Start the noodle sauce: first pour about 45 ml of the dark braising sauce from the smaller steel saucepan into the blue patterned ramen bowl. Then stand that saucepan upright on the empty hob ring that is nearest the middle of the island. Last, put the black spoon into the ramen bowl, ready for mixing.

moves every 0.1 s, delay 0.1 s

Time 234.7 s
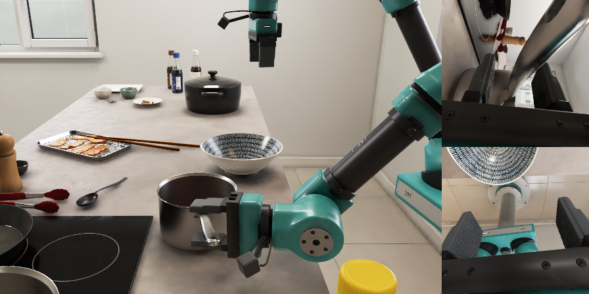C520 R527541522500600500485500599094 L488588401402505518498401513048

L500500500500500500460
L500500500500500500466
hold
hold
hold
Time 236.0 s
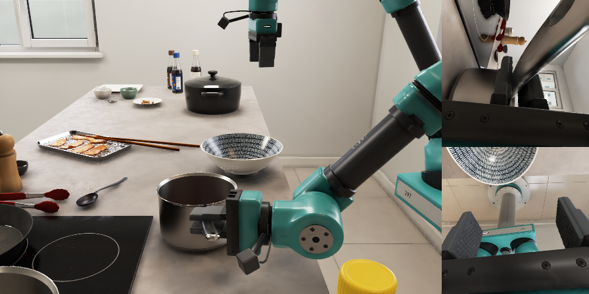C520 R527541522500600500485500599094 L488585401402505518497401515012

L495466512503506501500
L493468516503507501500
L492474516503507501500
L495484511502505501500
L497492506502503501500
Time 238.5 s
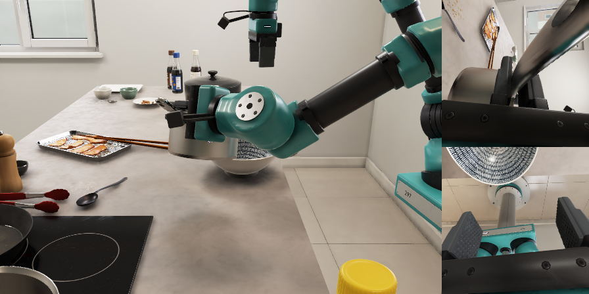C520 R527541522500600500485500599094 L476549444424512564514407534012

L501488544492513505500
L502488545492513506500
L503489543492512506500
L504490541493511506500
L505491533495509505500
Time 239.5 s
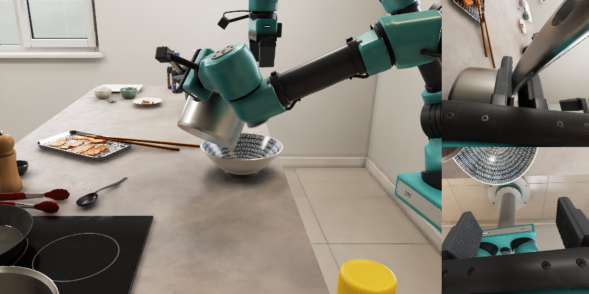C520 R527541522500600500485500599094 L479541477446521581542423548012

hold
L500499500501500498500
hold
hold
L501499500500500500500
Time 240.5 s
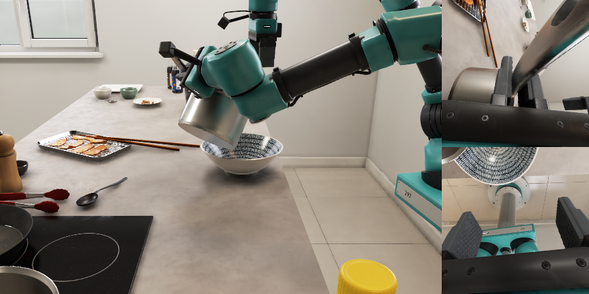C520 R527541522500600500485500599094 L481540480445524580546428552012

L516496516491500508500
L517497518491501508500
L515498517491501507500
L514499517491500507500
L513499514493500507500
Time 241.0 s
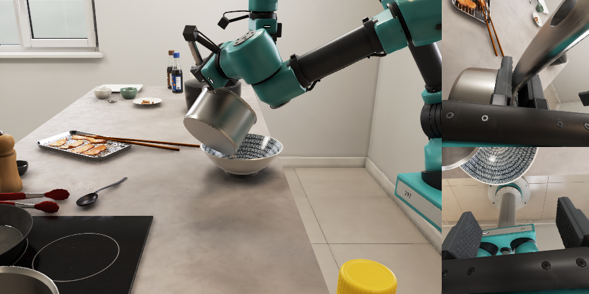C520 R527541522500600500485500599094 L489539489441529575556447564012

L513499514494500505500
L511499511494500504500
L510499511495500504500
L507500508496500504500
L507499507496500503500
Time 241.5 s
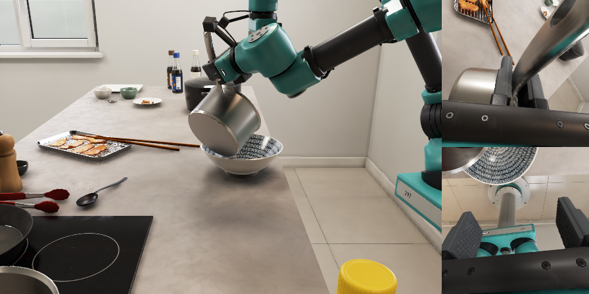C520 R527541522500600500485500599094 L494539495438532572561461570012

L505499505497500502500
L505499505497500502500
L505500505497500503500
L505499505497500503500
L504499505497500502500
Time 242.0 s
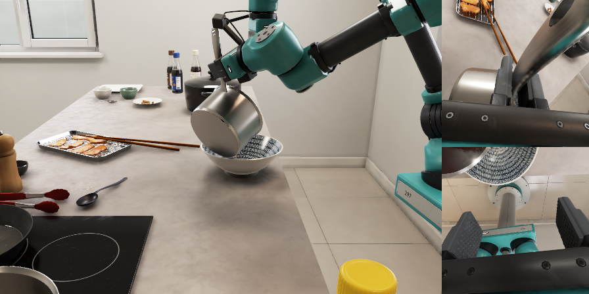C520 R527541522500600500485500599094 L497539498436533570562469572012

L504499505498500502500
L504499504498500502500
L504500504497500502500
L503499503498500502500
L502499502499500502500
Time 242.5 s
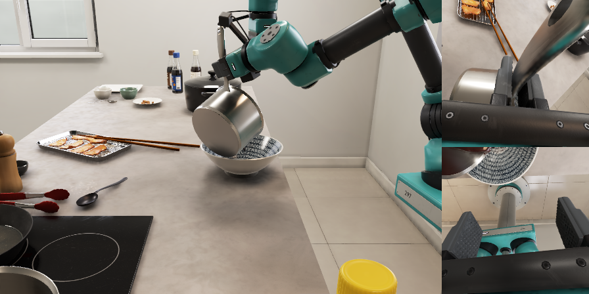C520 R527541522500600500485500599094 L499540501435534568564476573012

L502499501499500501500
hold
hold
hold
hold
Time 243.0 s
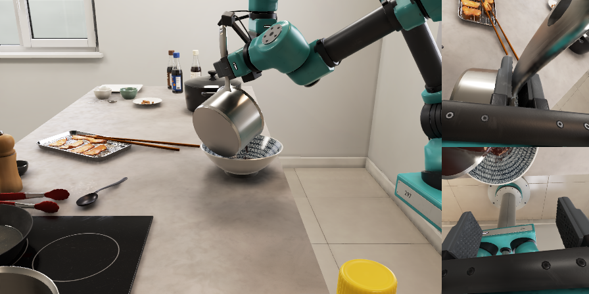C520 R527541522500600500485500599094 L500540501434533568564477573012

hold
hold
hold
hold
hold
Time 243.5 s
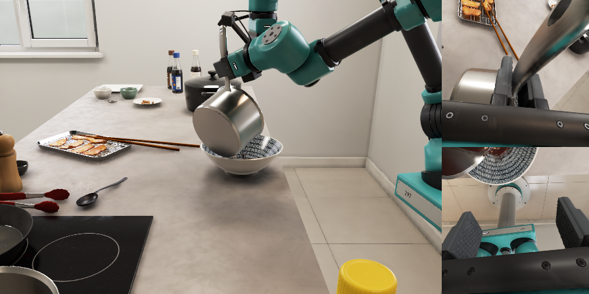C520 R527541522500600500485500599094 L500540501434533568564477573012

hold
hold
hold
hold
hold
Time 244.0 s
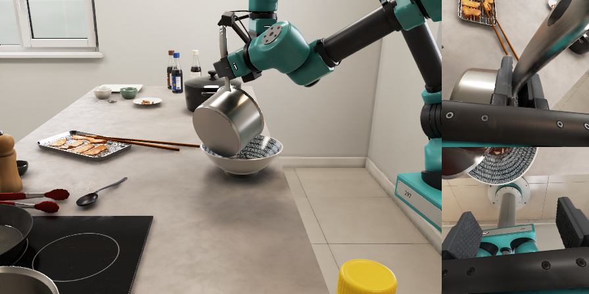C520 R527541522500600500485500599094 L500540501434533568564477573012

hold
hold
hold
hold
hold
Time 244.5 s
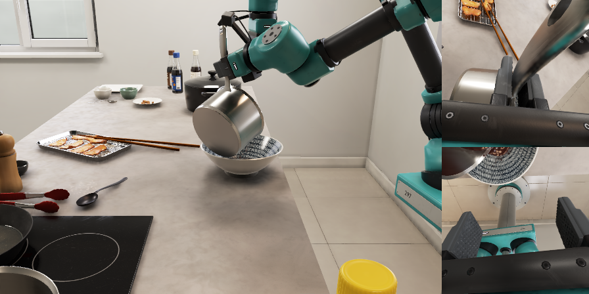C520 R527541522500600500485500599094 L500540501434533568564477573012

L500499499
L499498498501500499500
L496497495503500498500
L492497491505500496500
L488497486507500494500
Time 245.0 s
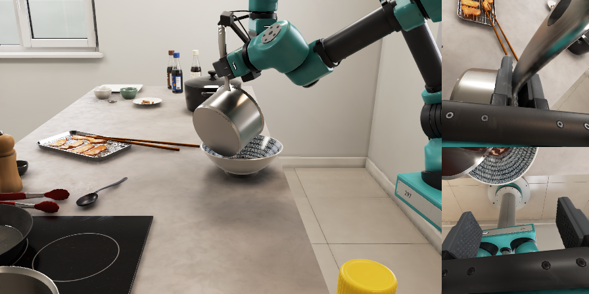C520 R527541522500600500485500599094 L498539500435533569563473573012

L485497483509500492500
L483497480511500490500
L482498478513500489500
L481499476514500489500
L480501476514500488500
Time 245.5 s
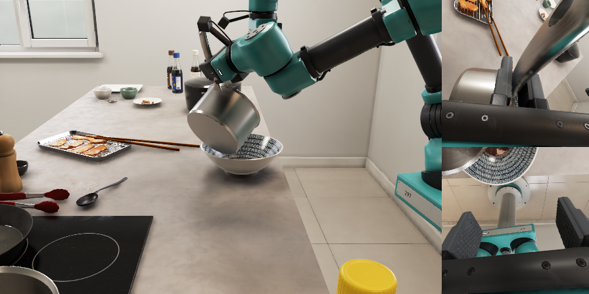C520 R527541522500600500485500599094 L490538490441530575556449565012

L479502475514499488500
L478504474514498489500
L478506472513496490500
L478507467511493491500
L478508461510489493500
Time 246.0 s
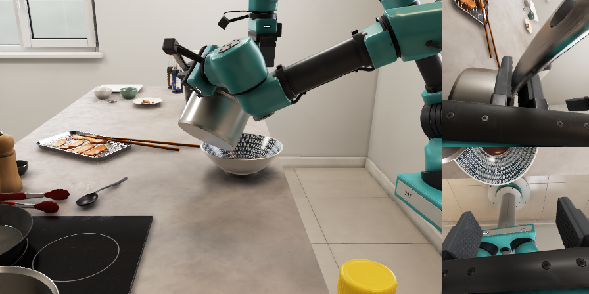C520 R527541522500600500485500599094 L478541476443523579541425551012

L477509456509485494500
L478510453508483495500
L481509454507483496500
L482510453508483496500
L483510454508483496500
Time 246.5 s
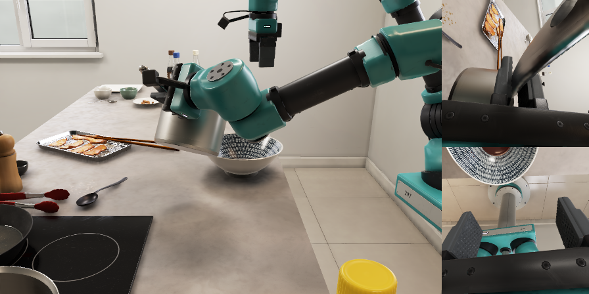C520 R527541522500600500485500599094 L466546451424517563521415549012

L484511453509483497500
L487511454509483497500
L488511455509482498500
L489511455509482499500
L490512457509483499500
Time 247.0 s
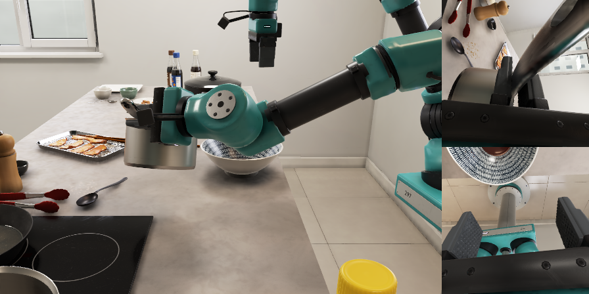C520 R527541522500600500485500599094 L458552427408513538504408540012

L492512457509483499500
L493511460509483500500
L494511461510483501500
L495512463510483501500
L496513465509483502500
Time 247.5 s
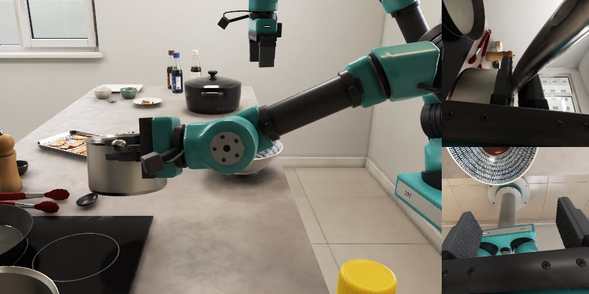C520 R527541522500600500485500599094 L454559404401508508494404526012

L496514469508484503500
L496518471508485503500
L497523475507486502500
L497528478505487502500
L497531483504489502500
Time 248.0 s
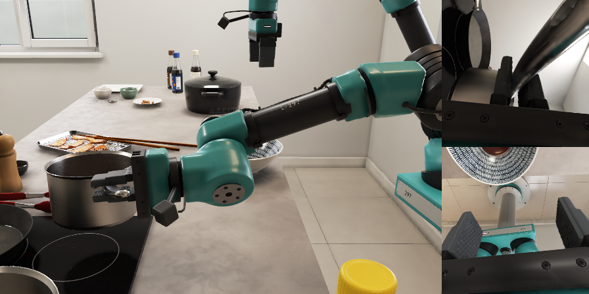C520 R527541522500600500485500599094 L452570387402505480493401513012

L497531487503491501500
L497527491502494501500
L498522495502496501500
L499514498
L500508500
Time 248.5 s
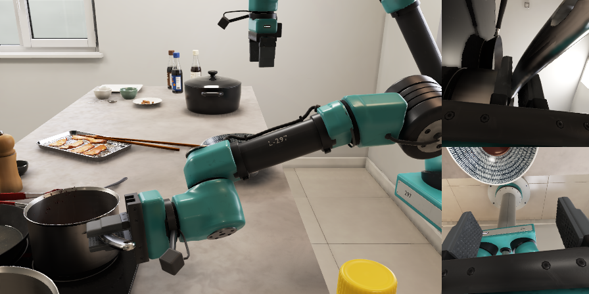C520 R527541522500600500485500599094 L450584382406504468492401511012

L500506500
hold
hold
R498500499500501500500 L500502501500500500540
R495501498499502501500 L500502501500500500540
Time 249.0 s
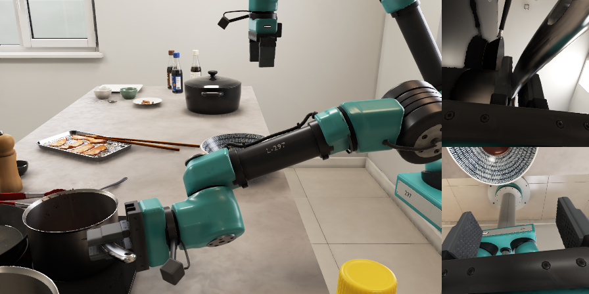C520 R527541522500600500485500599094 L450587381406504467493401509012

R488504494498506502500 L500502500500500500540
R480506490497511504500 L500500500500500500540
R469510485496516505500 L500500500500500500540
R461511483494520507460 L500499500500500500538
R454515479492523508460 L501500500
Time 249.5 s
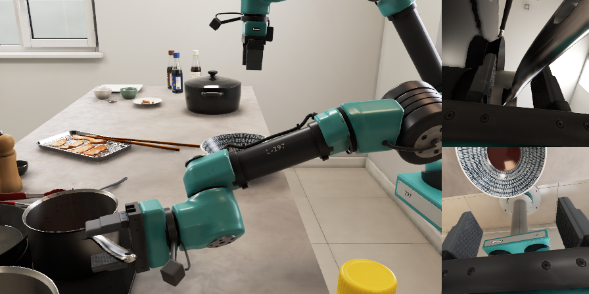C520 R518543518495600496500504600094 L450587382406504467493401509051

R453515479491525508460 L504499501
R452517479490526507460 L510499504
R452517479489526507460 L518499506
R453518480488525507460 L526496509
R454519481488525507460 L531494511
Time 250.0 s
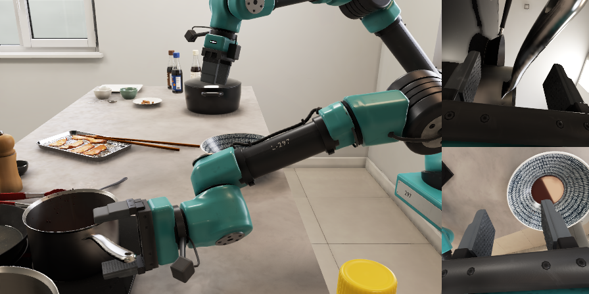C520 R490553505476596485547525585050 L456587384406504467493401509080

R455519482487525507460 L535488512
R455520482485525507463 L537482512
R457519484484525506500 L538476513
R458520485484524505500 L537474513
R460520486483524505500 L533476511
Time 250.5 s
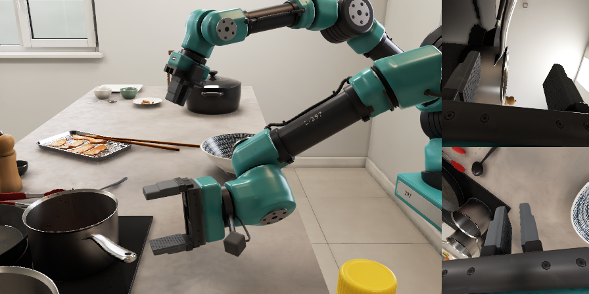C520 R467563496457587476574549546005 L476578390406504467493401509080

R461522487482524505500 L526481509
R463521488481523505500 L515488506
R465521489481522505500 L507494502
R467522490480521505500
R470523491480519504500
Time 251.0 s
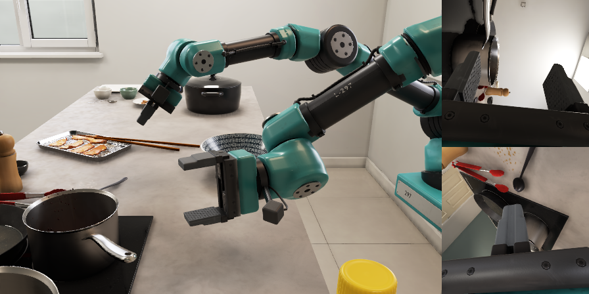C520 R447575489439574471579561493000 L486571394406504467493401509080

R474526493482516503500
R479529494485513503500 L500500500
R484534496490509502500
R489535497494505501500
R493532498
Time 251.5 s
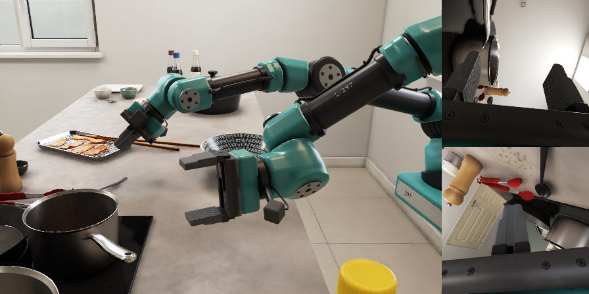C520 R435591486429563468570558458000 L486571394406504467493401509080

R496524499
R498515499
R499507500
R500502500
hold
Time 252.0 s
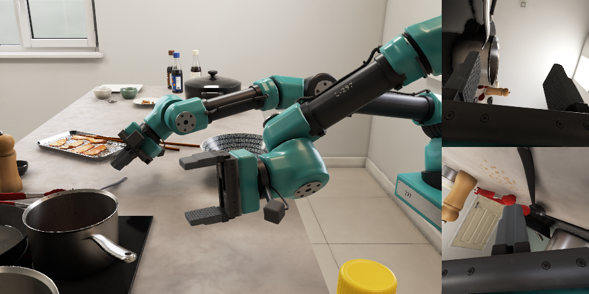C520 R434600486429562468570558457000 L486571394406504467493401509080

hold
hold
R500502500
R499504500499500501500
R498509499
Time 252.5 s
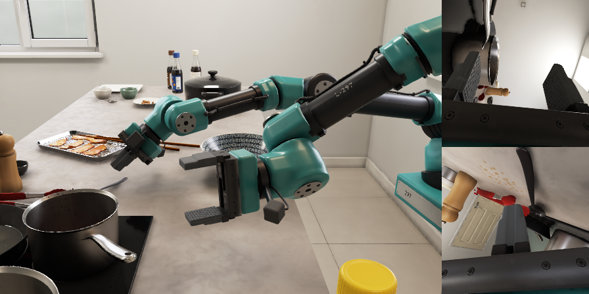C520 R434601486429562468570558457000 L486571394406504467493401509080

R497512499499500502500
R497515498500500502500
R497513499500500502500
R497510498499500502500
R498506499
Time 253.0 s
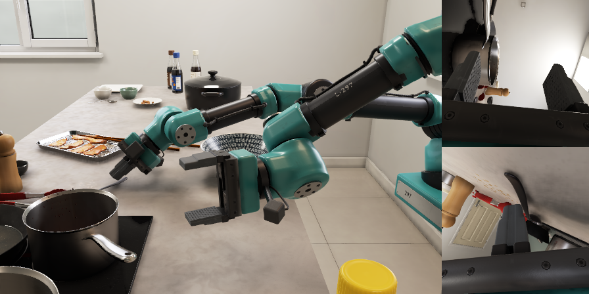C520 R432607485427560467568559456000 L486571394406504467493401509080

hold
R500503500
hold
hold
R502502499501500499500
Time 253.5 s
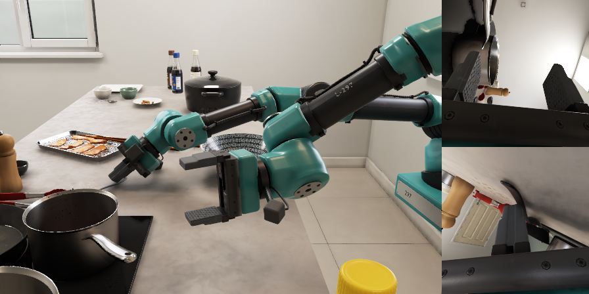C520 R432608485426559467567560456000 L486571394406504467493401509080

R504501499501500498500
R508502499502499494500
R512503499504499491500
R516503498505499489500
R520503499505498488500
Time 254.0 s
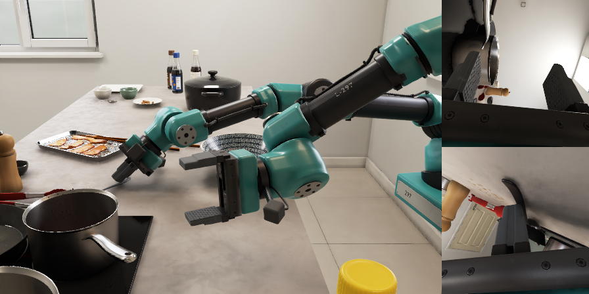C520 R436608484432566469573555459000 L486571394406504467493401509080

R521503499505498487500
R522503499506498487500
R523503499506498487500
R523503500506498488500
R523503499506498488500
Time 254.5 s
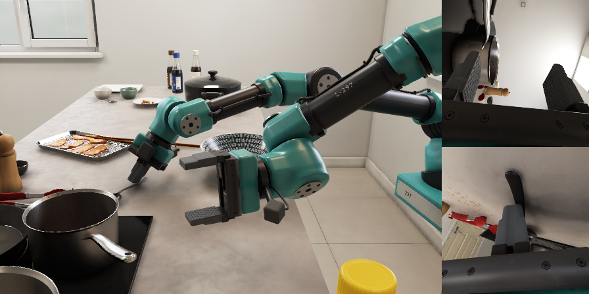C520 R447609484450583475585541467000 L486571394406504467493401509080

R524503500506498487500
R525503500506498487500
R526503500506498487500
R526504500506498488500
R525503500506498488500
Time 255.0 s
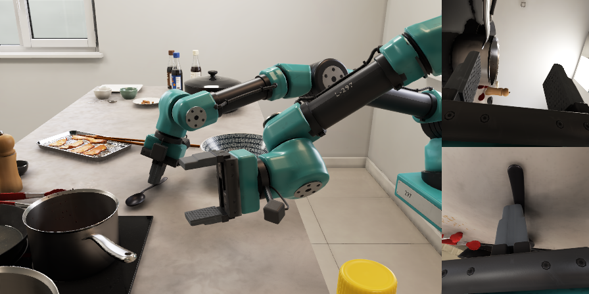C520 R460610484471594483594524474000 L486571394406504467493401509080

R523503501506498489500
R520503501505498491500
R514503500503499494500
R507502499502499496500
R503500500
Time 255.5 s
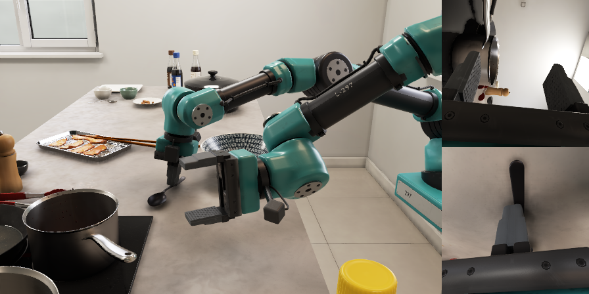C520 R470610484487599491597511478000 L486571394406504467493401509080

R501496500500500500534
R499488497497501501500
R498481494494501501500
R496484489489502500500
R495490485484503498500
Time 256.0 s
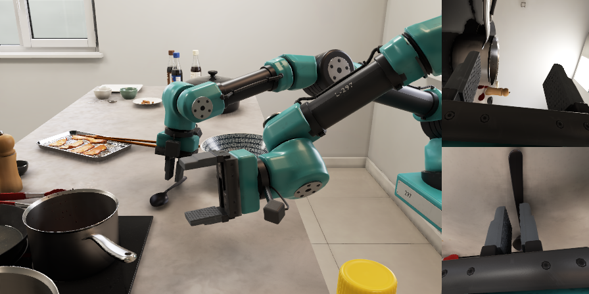C520 R471605483487598485597510477023 L486571394406504467493401509080

R495494484483503498500
R495492484484503499500
R496495489488502500500
R498498494493501500500
R499498498
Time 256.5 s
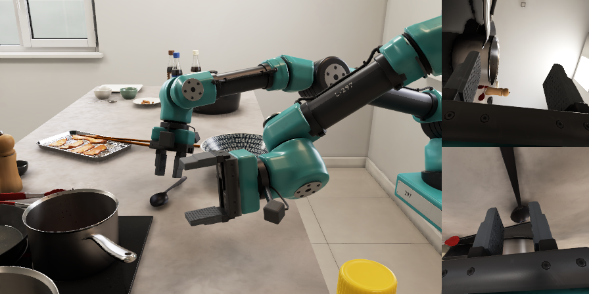C520 R468601475487591461596501471034 L486571394406504467493401509080

hold
hold
R500501500
R500504499
R501509498
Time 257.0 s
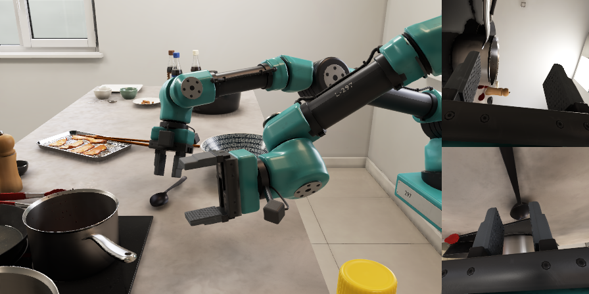C520 R468601475488591460596500471034 L486571394406504467493401509080

R502514497
R502516497
R502516497
R502511497
R501506498
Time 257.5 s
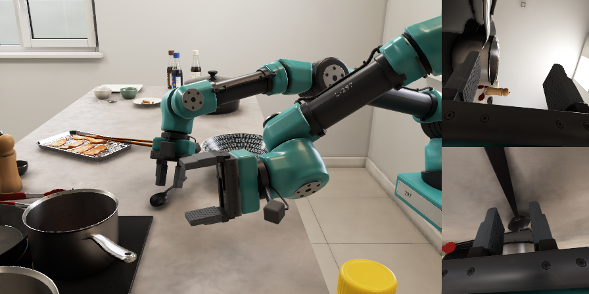C520 R469609473488591460596500471034 L486571394406504467493401509080

hold
hold
hold
R500500500500500500466
hold
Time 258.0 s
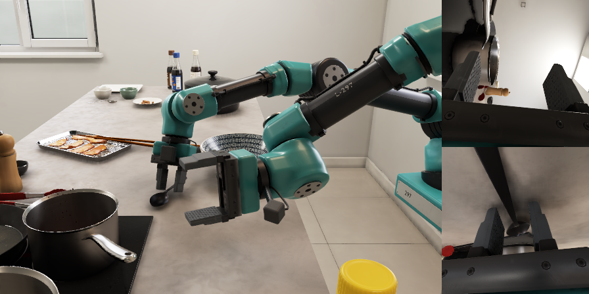C520 R469610473488591460596500471034 L486571394406504467493401509080

hold
hold
hold
hold
hold
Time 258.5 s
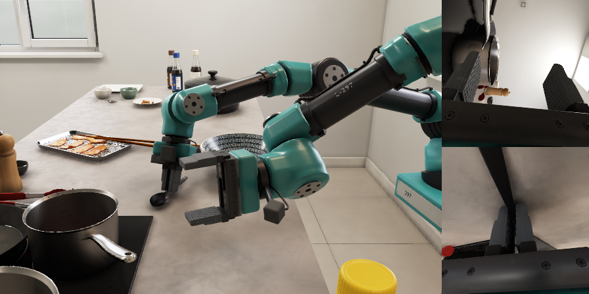C520 R469610473488591460596500471006 L486571394406504467493401509080

hold
hold
hold
R500498500
R500494500
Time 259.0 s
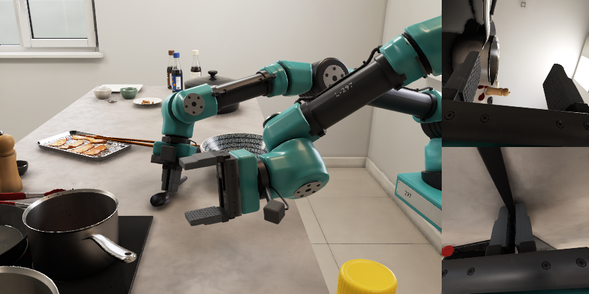C520 R469610473488591460596500471006 L486571394406504467493401509080

R500483500
R500473500500500499500
R502464502501500498500
R505461504502499498500
R512463511504499497500
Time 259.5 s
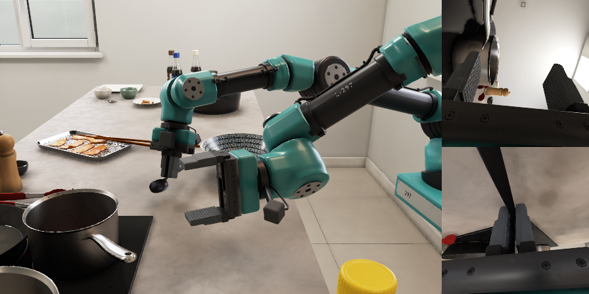C520 R469599473489591460596499471006 L486571394406504467493401509080

R520471518507500495500
R528479526509500495500
R533485531510500495500
R536487535511500496500
R538488536511500497500
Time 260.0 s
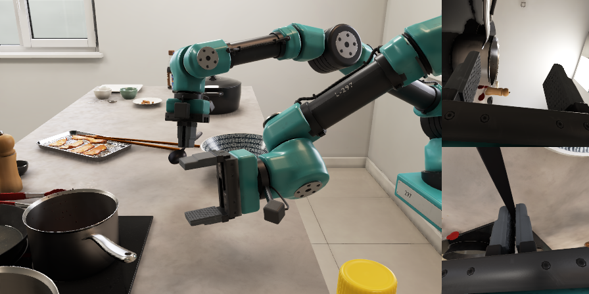C520 R483584486496597474596496471006 L486571394406504467493401509080

R539488536510500499500
R538490536510499499500
R535497534509499499500
R532505531508500499500
R531512529508500499500
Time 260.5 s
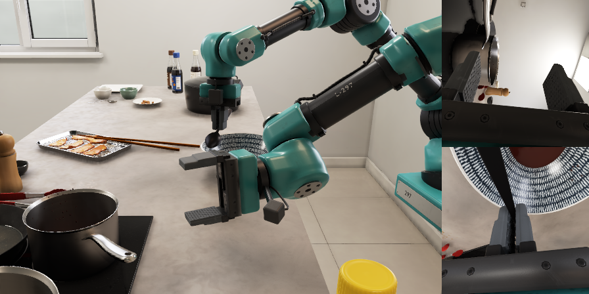C520 R503580505498600492596499471006 L486571394406504467493401509080

R528517526508500498500
R524518523507500498500
R519515518505500498500
R512509511503500499500
R506505506502500499500
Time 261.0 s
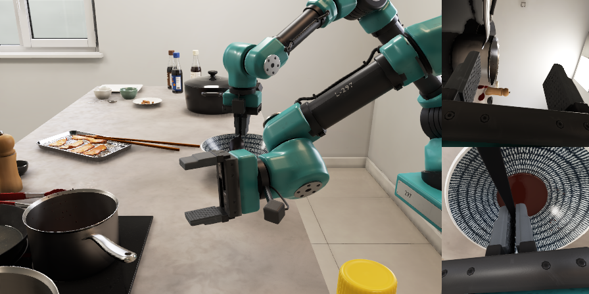C520 R516588517501600504596500471006 L486571394406504467493401509080

hold
hold
hold
R500502500
R500505500
